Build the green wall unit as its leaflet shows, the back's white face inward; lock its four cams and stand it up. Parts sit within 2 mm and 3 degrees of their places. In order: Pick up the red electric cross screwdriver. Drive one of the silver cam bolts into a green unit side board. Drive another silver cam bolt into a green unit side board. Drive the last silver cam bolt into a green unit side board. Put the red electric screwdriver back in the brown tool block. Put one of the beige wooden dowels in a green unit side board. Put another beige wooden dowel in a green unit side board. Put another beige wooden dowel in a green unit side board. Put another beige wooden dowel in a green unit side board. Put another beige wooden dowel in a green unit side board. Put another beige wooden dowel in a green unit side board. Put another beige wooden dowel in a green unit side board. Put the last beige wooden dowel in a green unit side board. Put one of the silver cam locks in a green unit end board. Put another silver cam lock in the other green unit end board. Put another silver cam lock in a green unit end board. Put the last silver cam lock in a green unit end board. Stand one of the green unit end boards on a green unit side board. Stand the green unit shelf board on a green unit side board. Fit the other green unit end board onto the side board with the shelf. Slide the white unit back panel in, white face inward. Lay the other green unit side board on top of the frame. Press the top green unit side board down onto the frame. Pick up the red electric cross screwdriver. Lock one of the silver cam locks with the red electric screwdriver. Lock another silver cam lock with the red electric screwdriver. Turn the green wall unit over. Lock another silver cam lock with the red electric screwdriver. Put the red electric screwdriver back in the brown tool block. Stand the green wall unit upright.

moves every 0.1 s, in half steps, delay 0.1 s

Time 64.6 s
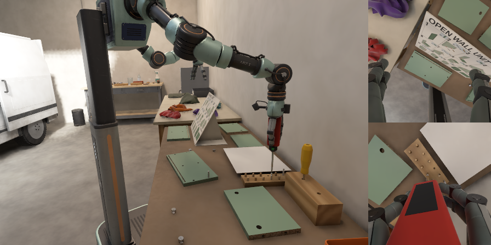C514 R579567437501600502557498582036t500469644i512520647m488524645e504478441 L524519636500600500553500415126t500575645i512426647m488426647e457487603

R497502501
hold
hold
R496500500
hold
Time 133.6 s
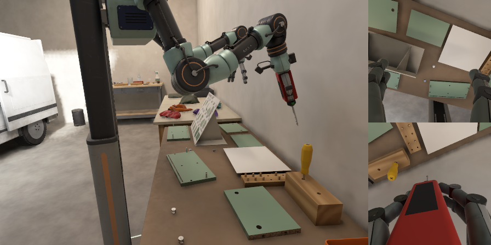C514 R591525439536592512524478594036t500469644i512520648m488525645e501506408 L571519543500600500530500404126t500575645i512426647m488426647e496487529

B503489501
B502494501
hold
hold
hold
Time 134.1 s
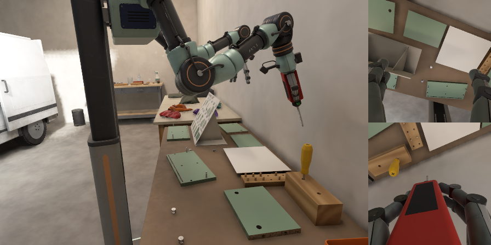C514 R593526436536592512524478595036t500469644i512520648m488525645e504506404 L573519541500600500530500405126t500575645i512426647m488426647e499487525

hold
hold
hold
R502502486502510502500
R506510475501520504500
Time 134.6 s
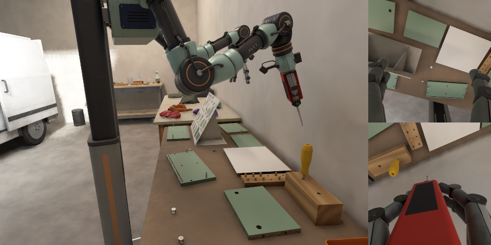C514 R593526436536592512525478594036t500469644i512520648m488525645e504506404 L573519541500600500530500405126t500575645i512426647m488426647e499487525

R511516463503528505500
R512518455503534507500
R513520451505538507500
R513520453505536507500
R513522451505536509500
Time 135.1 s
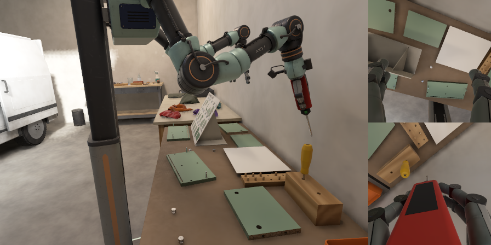C514 R597531425533594505552477582036t500469644i512520648m488525645e506504397 L573519541500600500530500405126t500575645i512426647m488426647e499487525

R513520453503536508500
R510522455503538508500
R506522456505536509500
R504522456505534509500
R502522456505534509500
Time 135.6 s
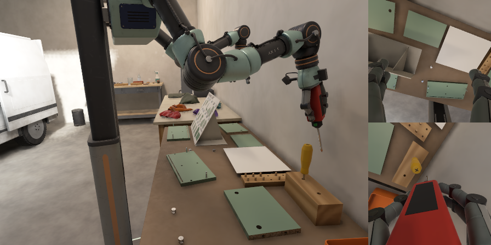C514 R600539412526597499578480559036t500469644i512520648m488525645e510500391 L573519541500600500530500405126t500575645i512426647m488426647e499487525

R500522460505536511500
R497522461504536513500
R493524463506534513500
R491524462506534513500
R491524462506534513500
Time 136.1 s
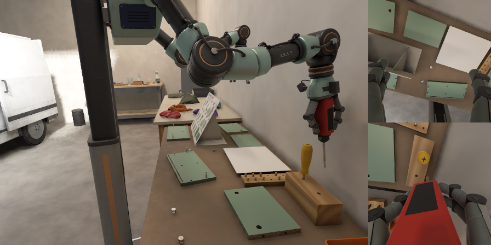C514 R600546401515599498595487530036t500469644i512520648m488525645e513497387 L573519541500600500530500405126t500575645i512426647m488426647e499487525

R489526466506532515500
R490528470504528513500
R491530479503522508500
R493534489501514504500
R494532497
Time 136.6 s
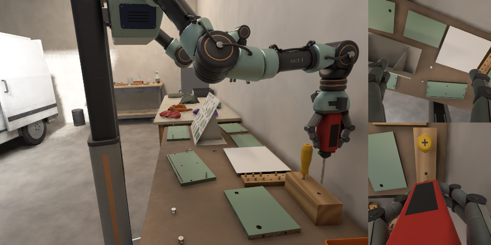C514 R598555393503600500600497504036t500469644i512520648m488525645e516494385 L573519541500600500530500405126t500575645i512426647m488426647e499487525

R496518501
R496502501i500467485
R496496501500500500500
hold
hold
hold
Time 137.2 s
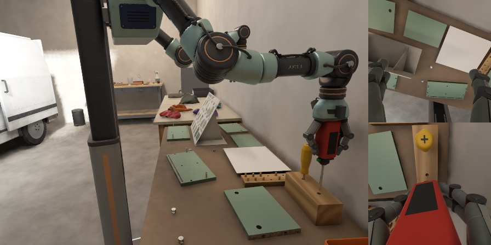C514 R597560393503600501600497503036t500469644i512520648m488525645e516495386 L573519541500600500530500405126t500575645i512426647m488426647e499487525

R498502502
R496510501
R495514503
R495512503
hold
R498496502
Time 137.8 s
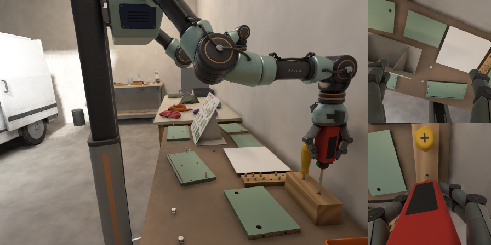C514 R597563393503600500600497503036t500469644i512520648m488525645e516495388 L573519541500600500530500405126t500575645i512426647m488426647e499487525

hold
hold
R498514502
R496534501
R496544501
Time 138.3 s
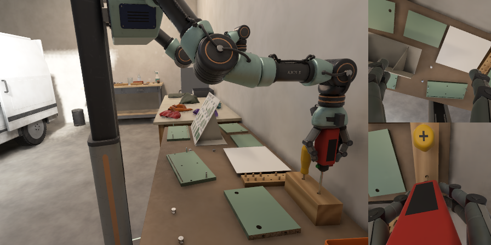C514 R597566393503600501600497503036t500469644i512520648m488524645e517495388 L573519541500600500530500405126t500575645i512426647m488426647e499487525

R498542502
R498538502
R496534501t500523493i500475490m500488497
R496518501t500508498i500491497m500496499
Rt500499500i500501500m500501500
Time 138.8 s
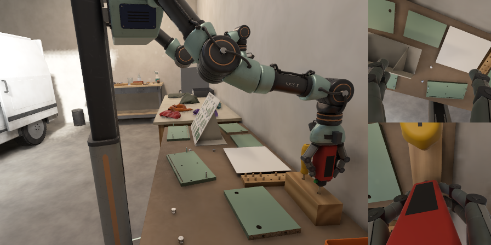C514 R597578393502600501600498503037t500469644i512520648m488525645e519495393 L573519541500600500530500405126t500575645i512426647m488426647e499487525

Rt500498500i500502500m500502500
Rt500497500i500503500m500503500
Rt500497500i500504500m500504500
Rt500487501i500519499m500513501
Rt500487501i500519499m500514501
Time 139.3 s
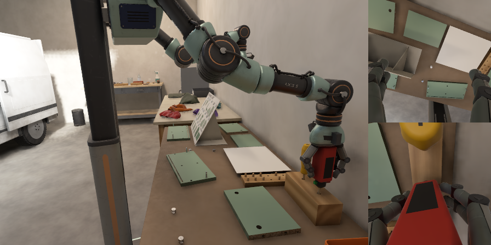C514 R597578393503600500600497503045t500465645i512525648m488529646e519496393 L573519541500600500530500405126t500575645i512426647m488426647e499487525

hold
Rt500498500i500507499
Rt500503500
hold
Rt500504500i500496500m500497500
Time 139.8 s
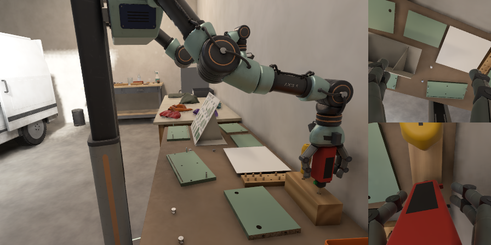C514 R597578393503600500600497503070t500455646i512542647m488541647e519496393 L573519541500600500530500405126t500575645i512426647m488426647e499487525

Rt500509499i500492499m500493499
Rt500509499i500492499
Ri500496500m500497500
Rt500501500i500501500m500501500
R498492502t500497501i500504501m500504501 L495498503500500498500
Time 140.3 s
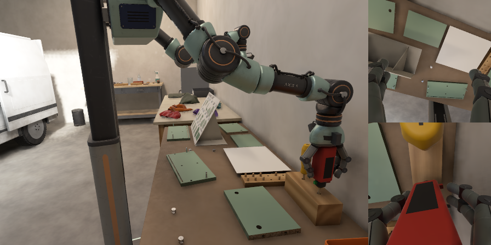C514 R597578393503600500600497503054t500465645i512535646m488536646e519496393 L573519541500600500530500405126t500575645i512426647m488426647e499487525

R498470502t500495500i500504500 L488500512497500490500
R496446499t500496500m500503500 L481500523497502479500
R496426499t500495500i500504500m500504500 L469500532496504471500
R496420501 L463498535499504467500
R496444501 L470498524499502476500
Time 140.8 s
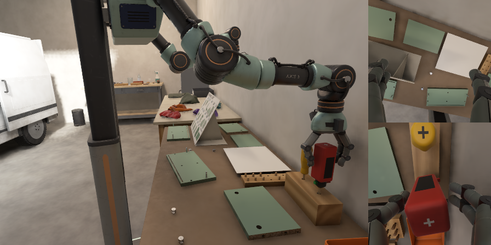C514 R598566393503600500600497503064t500459645i512540647m488540647e517496389 L569520546516599498528493404126t500575645i512426647m488426647e492493527

hold
hold
hold
hold
hold
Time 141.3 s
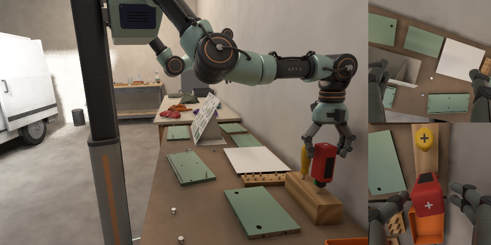C514 R598562393503600500600497503067t500457645i512542647m488542647e516495387 L568520548523597497527491404126t500575645i512426647m488426647e485498528

hold
R496472501
R498448502
R498430500
R492426499t500504500i500496500m500496500
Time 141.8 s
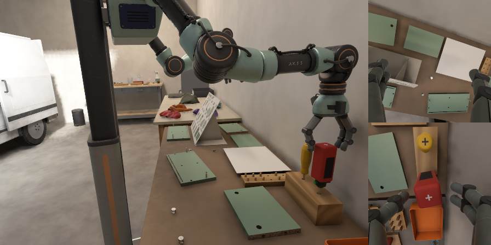C514 R597555393503600500600497503067t500457645i512542647m488542647e516494386 L567520548523597497527491404126t500575645i512426647m488426647e485498528

R468438499500496500500t500512500i500488500m500488500
R444458498500492502500t500512500
R440476498500492502500t500512500i500488500m500488500
R452486499500494502500t500512500i500488500m500488500
R472494500t500512500i500488500m500488500
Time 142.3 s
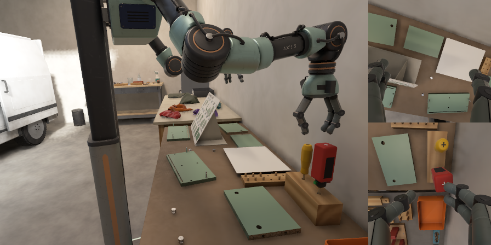C514 R587543393503600500600497508042t500470645i512529647m488530647e509492375 L567519548523597497527491404126t500575645i512426647m488426647e485498528

Rt500512500i500488500m500488500
Rt500503499i500497499m500497499
Rt500513495i500489496m500489496
Rt500502499i500498499m500498499
Rt500513496i500489497m500490497
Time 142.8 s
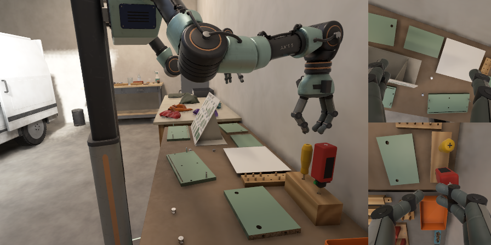C514 R586543393502600500600498509014t500485643i512516645m488516645e507492373 L568520548523597497527491404126t500575645i512426647m488426647e486498528

Rt500519491i500484494m500485494
Rt500499501i500500501m500500501
Rt500505498i500495499m500494499 B501504500
Rt500487506i500509504m500508504 B505514500
Rt500491504i500506503 B510527501
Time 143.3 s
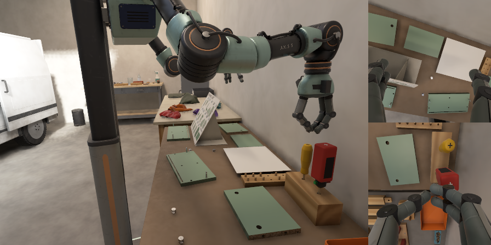C514 R585543393502600500600498509000t500494641i512508644m488508644e507492373 L567519548523597498527491404126t500575645i512426647m488426647e485498529

Rm500507503 B515539501
B519550501
B521555501
R497496506 B522557502
B521556502
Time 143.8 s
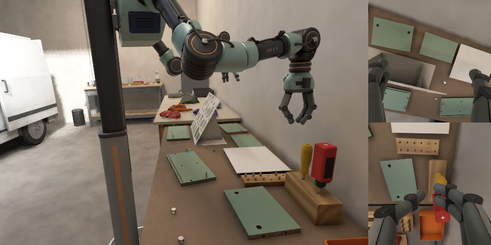C514 R587543421502600500600498509013t500485645i512514647m488515647e509492397 L569520576523597497527491404126t500575645i512426647m488426647e487498553

B519552501
B516543500
B512532501
B507518501
hold
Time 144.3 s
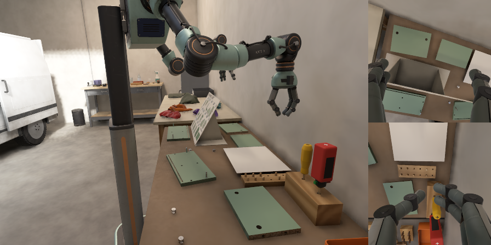C514 R589543446502600499600498509013t500484645i512514647m488515647e510492423 L569520601523597497527491404126t500575645i512426647m488426647e488498578

hold
hold
hold
hold
hold
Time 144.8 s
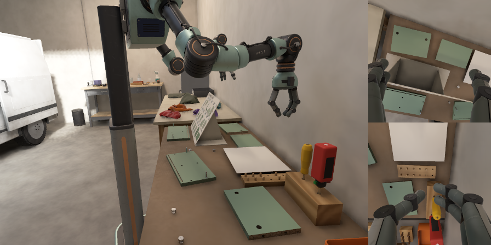C514 R589543444502600500600498509013t500484645i512514647m488515647e511492425 L570519599523597498527491404126t500575645i512426647m488426647e488498580

hold
hold
hold
hold
R484518498500498500500
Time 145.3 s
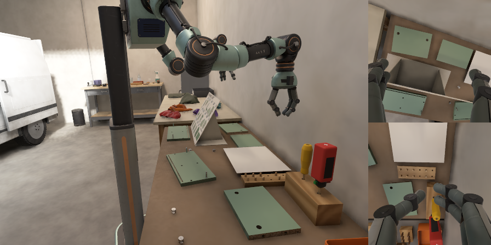C514 R589543446502600500600498509013t500484645i512514647m488515647e511492425 L570519601523597498527491404126t500575645i512426647m488426647e488498580

R470540500
R455560501500496502500
R447572500500494502500
R444578498
R442580493500496500500
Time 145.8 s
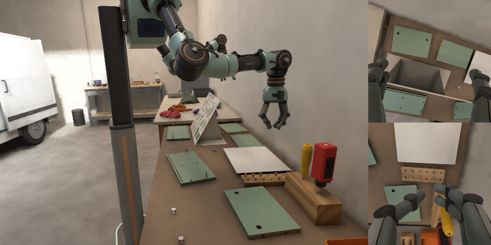C514 R579558445500600500599500513013t500484645i512514647m488515647e503495424 L570520601523597498527491404126t500575645i512426647m488426647e488498580

R442578493500494500500
R444578496500494500500
R444576498500496500500
R442578497500496500500
R444574498500496500500
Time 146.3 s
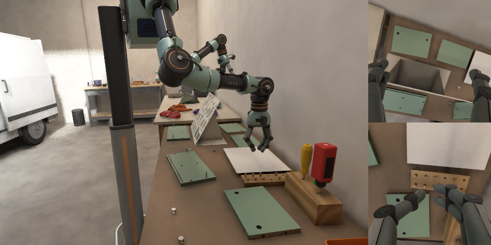C514 R565579444500600500599500517013t500484645i512514647m488515647e491499426 L570519600523597498527491404126t500575645i512426647m488426647e488498580

R450568497500496500500
R464560499
R482542499
R494520501
hold
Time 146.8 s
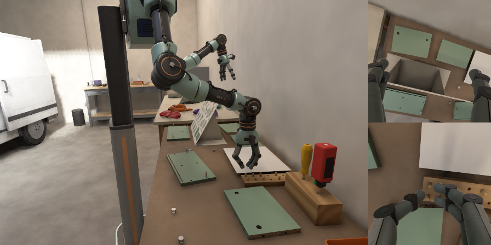C514 R556595443500600500598500519013t500484645i512514647m488515647e485503431 L570519600523597498527491404126t500575645i512426647m488426647e488498580

R500498500
R498498500
hold
hold
R498510498500498500500
R501522494
